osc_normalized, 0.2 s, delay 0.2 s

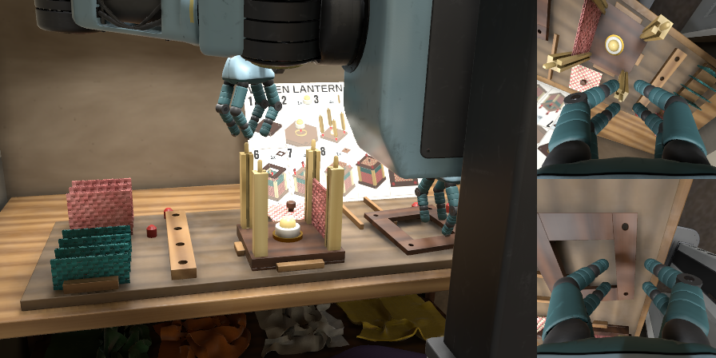R 350 -113 69, 2 0 -100, -98 -19 -2, 46, tips 19 -31 131, 19 31 131, -19 31 131, -19 -31 131. L 416 230 233, -1 -1 -100, -53 85 -1, 18, tips 18 17 131, 19 -17 131, -19 -17 131, -19 17 131. Base. Camera -502 333 414, 95 -14 -28, -15 -99 0

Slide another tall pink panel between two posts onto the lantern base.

[0.000, 0.000, 0.000, 0.000, 0.000, 0.000, 0.18, 0.000, 0.000, 0.000, 0.000, 0.000, 0.000, 0.000, 0.000, 0.000, 0.000, 0.000, 0.000, 0.072, 0.272, -0.074, 0.002, 0.002, 0.266, 0.69, 0.000, 0.000, 0.000, 0.000, 0.000, 0.000, 0.000, 0.000, 0.000, 0.000, 0.000, 0.000, 0.000, 0.000, 0.000]
